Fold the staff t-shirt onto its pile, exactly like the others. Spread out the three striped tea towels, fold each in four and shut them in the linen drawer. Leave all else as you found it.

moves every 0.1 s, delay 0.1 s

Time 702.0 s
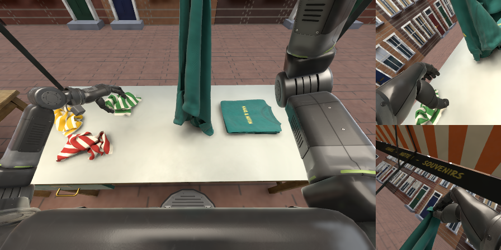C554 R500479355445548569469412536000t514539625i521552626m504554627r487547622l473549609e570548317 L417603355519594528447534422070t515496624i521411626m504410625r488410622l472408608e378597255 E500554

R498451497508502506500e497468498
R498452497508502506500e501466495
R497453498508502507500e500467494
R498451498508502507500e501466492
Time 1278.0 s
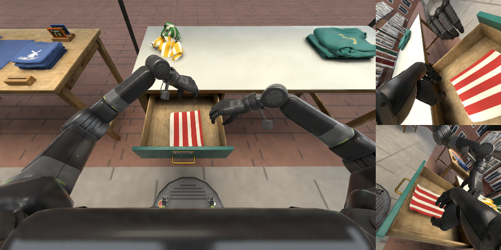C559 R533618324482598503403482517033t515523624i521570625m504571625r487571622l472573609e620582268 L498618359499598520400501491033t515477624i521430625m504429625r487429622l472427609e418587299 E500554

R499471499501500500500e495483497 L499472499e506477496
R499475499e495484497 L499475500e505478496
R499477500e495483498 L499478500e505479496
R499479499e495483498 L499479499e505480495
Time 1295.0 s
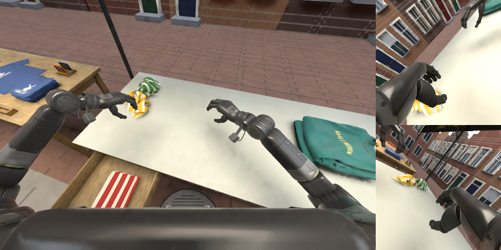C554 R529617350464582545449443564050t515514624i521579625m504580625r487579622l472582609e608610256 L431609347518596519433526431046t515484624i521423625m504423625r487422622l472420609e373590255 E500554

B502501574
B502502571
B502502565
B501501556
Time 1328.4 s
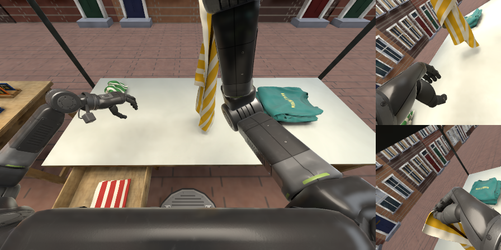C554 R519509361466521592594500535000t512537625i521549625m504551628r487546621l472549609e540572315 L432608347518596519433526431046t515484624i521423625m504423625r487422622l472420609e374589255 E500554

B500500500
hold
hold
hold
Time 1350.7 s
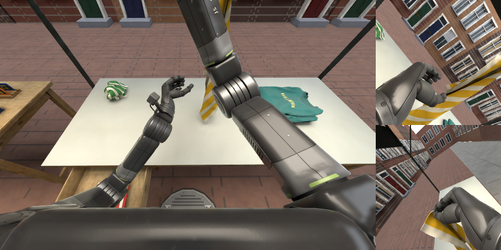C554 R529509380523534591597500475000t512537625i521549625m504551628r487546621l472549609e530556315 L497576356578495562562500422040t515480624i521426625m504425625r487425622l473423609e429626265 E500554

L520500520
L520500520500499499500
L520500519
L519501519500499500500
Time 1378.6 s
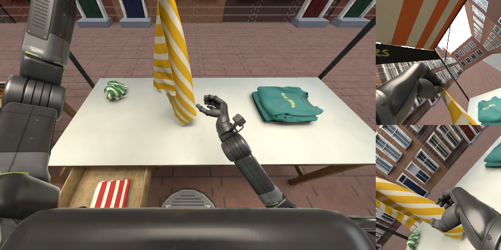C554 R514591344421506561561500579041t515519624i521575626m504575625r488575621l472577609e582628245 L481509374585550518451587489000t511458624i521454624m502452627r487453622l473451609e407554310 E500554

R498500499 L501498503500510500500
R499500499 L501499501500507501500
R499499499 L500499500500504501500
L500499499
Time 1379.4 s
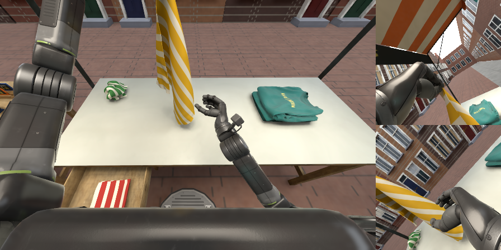C554 R513591345421505561561500579041t515519624i521575626m504575625r488575621l472577609e581628245 L481509375586550508450586495000t511458624i521454624m502451627r487453622l473451609e413550313 E500554

R501499498
hold
hold
R500499498
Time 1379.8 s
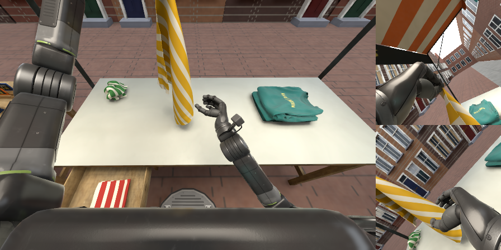C554 R513591344421505561561500579041t515519624i521575626m504575625r488575621l472577609e581628245 L481509375586550508450586495000t511458624i521454624m502451627r487453622l473451609e413550313 E500554

hold
hold
hold
hold
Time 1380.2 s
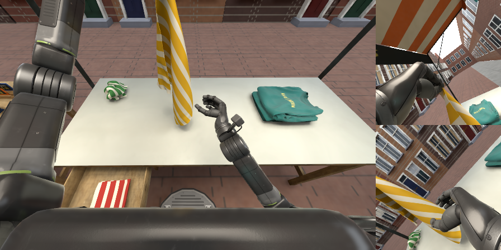C554 R513591344421505561561500579041t515519624i521575626m504575625r488575621l472577609e581628245 L481509375586550508450586495000t511458624i521454624m502451627r487453622l473451609e413550313 E500554

hold
hold
hold
hold
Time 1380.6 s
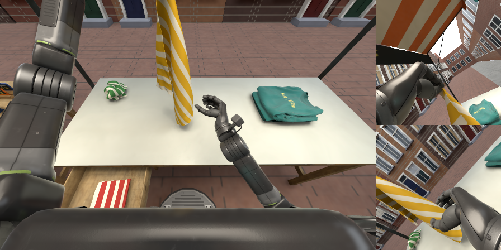C554 R513591344421505561561500579041t515519624i521575626m504575625r488575621l472577609e581628245 L481509375586550508450586495000t511458624i521454624m502451627r487453622l473451609e413550313 E500554

hold
hold
hold
hold
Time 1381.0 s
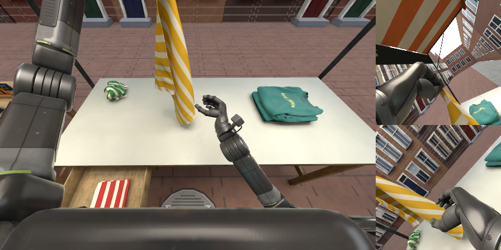C554 R513591344421505561561500579041t515519624i521575626m504575625r488575621l472577609e581628245 L481509375586550508450586495000t511458624i521454624m502451627r487453622l473451609e413550313 E500554

hold
hold
hold
hold
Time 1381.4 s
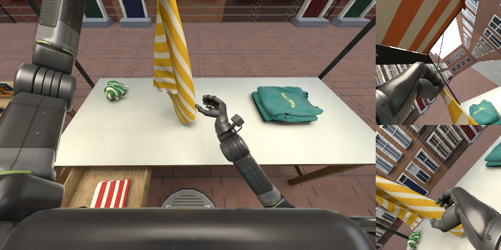C554 R513591344421505561561500579041t515519624i521575626m504575625r488575621l472577609e581628245 L481509375586550508450586495000t511458624i521454624m502451627r487453622l473451609e413550313 E500554

hold
hold
hold
hold
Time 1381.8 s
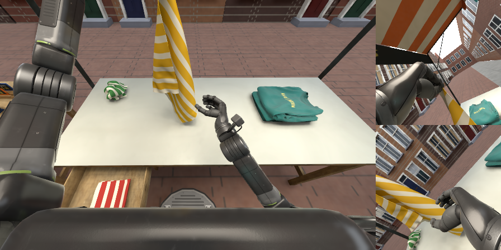C554 R513591344421505561561500579041t515519624i521575626m504575625r488575621l472577609e581628245 L481509375586550508450586495000t511458624i521454624m502451627r487453622l473451609e413550313 E500554

hold
hold
hold
hold
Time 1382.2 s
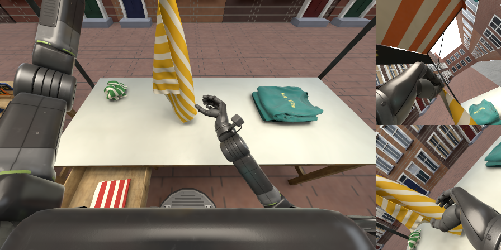C554 R513591344421505561561500579041t515519624i521575626m504575625r488575621l472577609e581628245 L481509375586550508450586495000t511458624i521454624m502451627r487453622l473451609e413550313 E500554

hold
hold
hold
hold
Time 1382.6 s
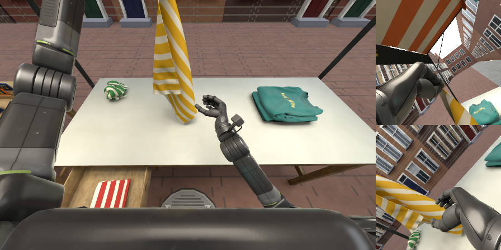C554 R513591344421505561561500579041t515519624i521575626m504575625r488575621l472577609e581628245 L481509375586550508450586495000t511458624i521454624m502451627r487453622l473451609e413550313 E500554

hold
hold
hold
hold
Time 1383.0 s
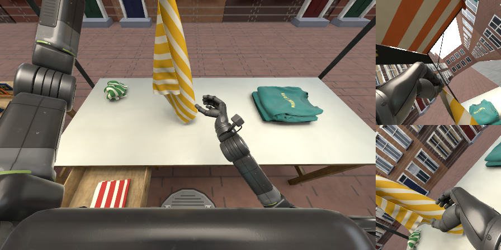C554 R513591344421505561561500579041t515519624i521575626m504575625r488575621l472577609e581628245 L481509375586550508450586495000t511458624i521454624m502451627r487453622l473451609e413550313 E500554

hold
hold
hold
hold
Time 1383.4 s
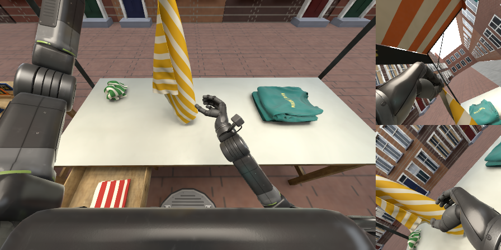C554 R513591344421505561561500579041t515519624i521575626m504575625r488575621l472577609e581628245 L481509375586550508450586495000t511458624i521454624m502451627r487453622l473451609e413550313 E500554

hold
hold
hold
hold
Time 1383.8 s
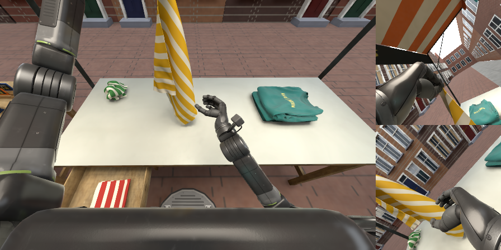C554 R513591344421505561561500579041t515519624i521575626m504575625r488575621l472577609e581628245 L481509375586550508450586495000t511458624i521454624m502451627r487453622l473451609e413550313 E500554

hold
hold
hold
hold
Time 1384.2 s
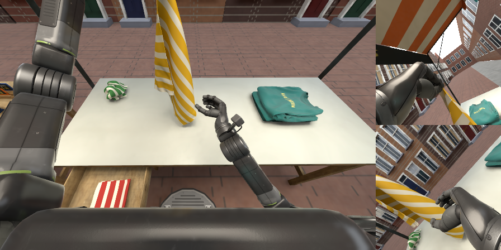C554 R513591344421505561561500579041t515519624i521575626m504575625r488575621l472577609e581628245 L481509375586550508450586495000t511458624i521454624m502451627r487453622l473451609e413550313 E500554

hold
hold
hold
hold
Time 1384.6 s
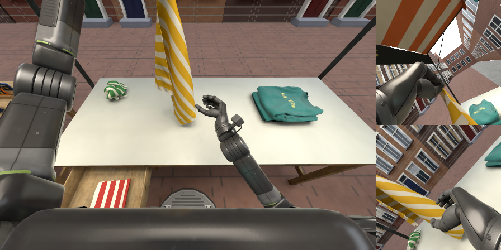C554 R513591344421505561561500579041t515519624i521575626m504575625r488575621l472577609e581628245 L481509375586550508450586495000t511458624i521454624m502451627r487453622l473451609e413550313 E500554

hold
hold
hold
hold
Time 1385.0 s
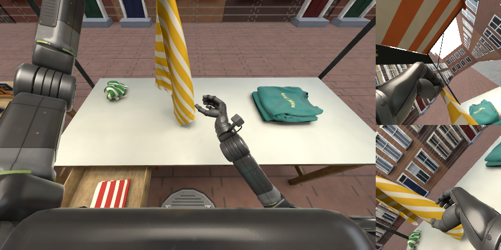C554 R513591344421505561561500579041t515519624i521575626m504575625r488575621l472577609e581628245 L481509375586550508450586495000t511458624i521454624m502451627r487453622l473451609e413550313 E500554

hold
hold
hold
hold
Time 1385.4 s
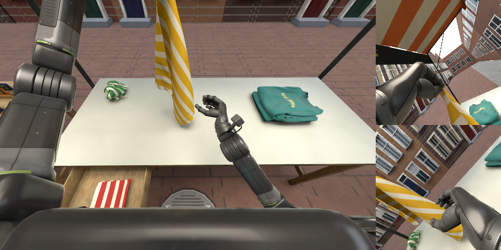C554 R513591344421505561561500579041t515519624i521575626m504575625r488575621l472577609e581628245 L481509375586550508450586495000t511458624i521454624m502451627r487453622l473451609e413550313 E500554

hold
hold
hold
hold
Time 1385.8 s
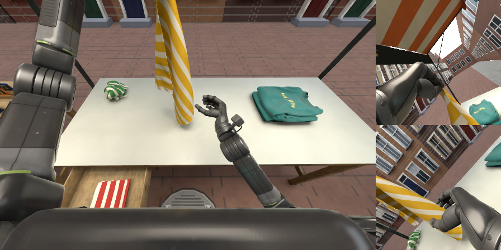C554 R513591344421505561561500579041t515519624i521575626m504575625r488575621l472577609e581628245 L481509375586550508450586495000t511458624i521454624m502451627r487453622l473451609e413550313 E500554

R499500503500498500500t500505500i500494500m500495500r500495500l500495500
R497500508500497500500e507495512
R495499512501496500500t500505500i500494500m500495500l500495500e508494517
R493499514501495500500i500498500m500499500r500497500
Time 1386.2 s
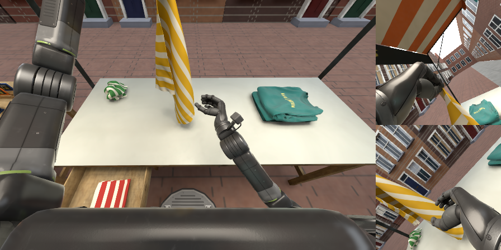C554 R511591347418505558558500582031t515523624i521569626m504570625r488570621l472572609e583627249 L481509375586550508450586495000t511458624i521454624m502451627r487453622l473451609e413550313 E500554

R492500514500494500500t501510498i500494498m500497499
R491500514500494500500t500501500i500499500m500499500l500499500
R490500512500494500500t501507498i500496499m500497499
R489499511500494500500t500497501i500503501m500500501
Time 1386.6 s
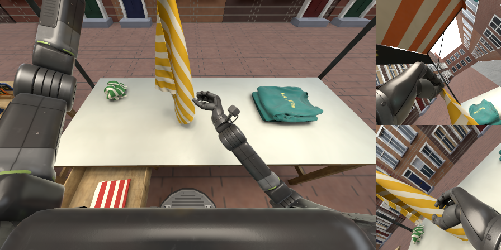C554 R507592353414505551551500586023t515529623i521565625m504568625r488568621l472571609e585624257 L481509375586550508450586495000t511458624i521454624m502451627r487453622l473451609e413550312 E500554

R489498510500495500500
R488499510500497500500
R487499508
R485499507500499500500
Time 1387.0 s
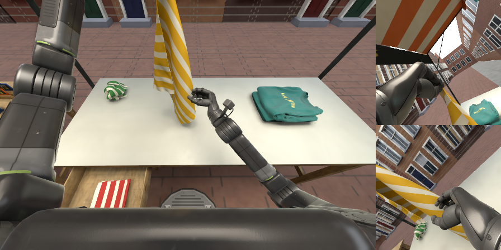C554 R502592357411505546546500589026t515527624i521568626m504568626r488568621l472570609e584623262 L481509375586550508450586495000t511458624i521454624m502451627r487453622l473451609e413550312 E500554

R484499506
R484499506
R485499505e486501509
R485498505e486500509
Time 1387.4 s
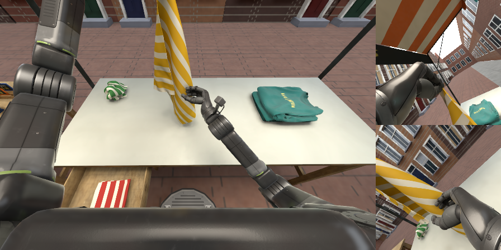C554 R495592360411505546546500589027t515526624i521568626m504568626r488568621l472570609e577624266 L481509375586550508450586495000t511458624i521454624m502451627r487453622l473451609e413550312 E500554

R484498504e485501508
R485499503e485501506
R488499502e487501504
R491499501e490501503
